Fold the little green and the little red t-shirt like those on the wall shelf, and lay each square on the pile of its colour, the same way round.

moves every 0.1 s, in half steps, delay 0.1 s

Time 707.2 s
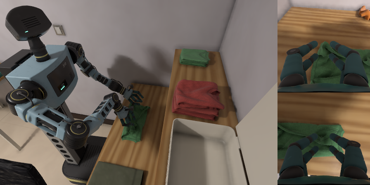C542 R478699404544589493483500401027t519478631i519522631m481522631r481478631e429632338 L493699454582553480478496402028t519522631i519478631m481478631r481522631e390668515

R496462489503490514500 L482458505506502522500e535484524
R498470490502492512500 L487466505505502518500e530488517
R497476492501494507500 L490474502505502513500e524492510
R497486497500496504500 L493484501
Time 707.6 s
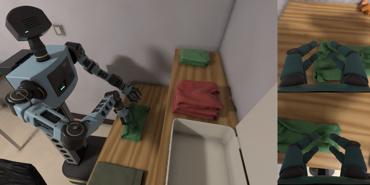C542 R478694403538592495489500401027t519478631i519522631m481522631r481478631e428629336 L490694455575563481478497403028t519522631i519478631m481478631r481522631e394666519

hold
hold
hold
R503502499t500505500i500495500m500495500r500505500 L508500497500500504500t500495500i500505500m500505500r500494500
R510508498500502500500 L519502495501498507500t500498500i500504499m500504499r500496499
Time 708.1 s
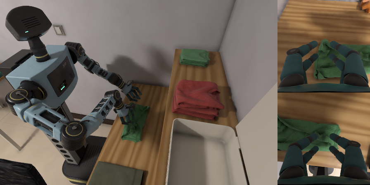C542 R478693403537593496489500401027t519478631i519522631m481522631r481478631e429628336 L490693455574564481477497403028t519522631i519478631m481478631r481522631e395666519

R520516498t500505500i500495500r500505500 L536504492504498515500t500490496i500517494m500517494r500483494
R529522498500504500500t500503499i500495499m500496499r500505499 L551506487506500520500t500496500i500504500m500504500r500496500
R536528498500506500500t500509497i500486495m500487495r500514495 L566510483508500527500i500501501m500501501r500498501
R539532500501506498500t500501500i500499500m500499500r500501500 L574512480508500532500t500500502i500499503m500499503r500501503
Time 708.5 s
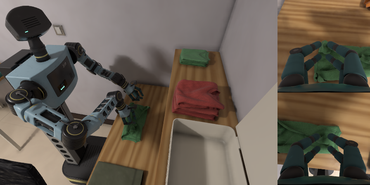C542 R482696403537593495488500401015t519484631i519515631m481516630r481485631e429630338 L496694454569571483478498402011t519515629i519488629m481488629r481512629e406667513

R542534499501506498500t500498501i500503501r500497501 L579512480507500534500t500497501e606486437
R540534498501506498500 L577514479508502536500t500493497i500510496m500511496r500489496
R535534500501506498500 L569514482507500534500t500483492i500525487m500525487r500475486
R528534501 L562516483508500532500t500496499i500506498m500506498r500493498
